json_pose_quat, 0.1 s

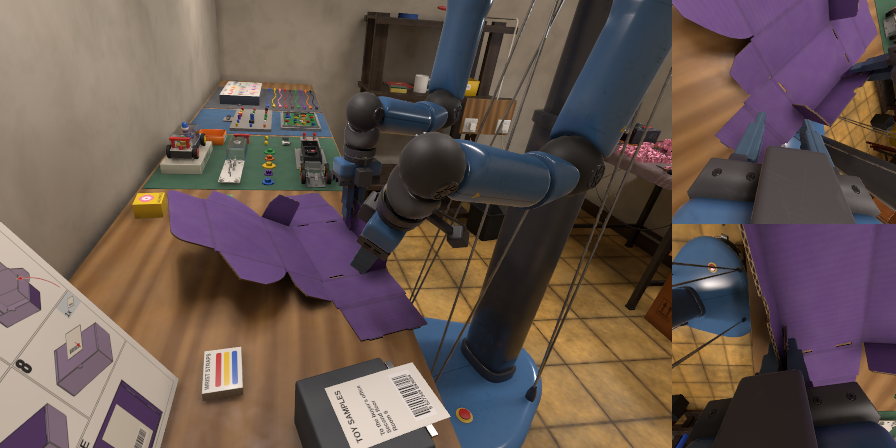R 406 -65 45, 4 1 -100, 100 0 4, 14. L 485 178 103, 0 -52 -85, -76 -56 34, 50. Base. Camera 752 641 441, -35 -80 -48, -93 37 7
{"right": {"position": [0.406, -0.065, 0.045], "rotation": [0.011, 0.708, 0.706, 0.015], "gripper": 0.014}, "left": {"position": [0.485, 0.178, 0.103], "rotation": [0.246, 0.875, -0.400, 0.112], "gripper": 0.050}, "base": [0.000, 0.000, 0.000]}

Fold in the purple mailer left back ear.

{"right": {"position": [0.406, -0.065, 0.044], "rotation": [0.011, 0.707, 0.707, 0.013], "gripper": 0.000}, "left": {"position": [0.498, 0.186, 0.100], "rotation": [0.279, 0.896, -0.332, 0.095]}}
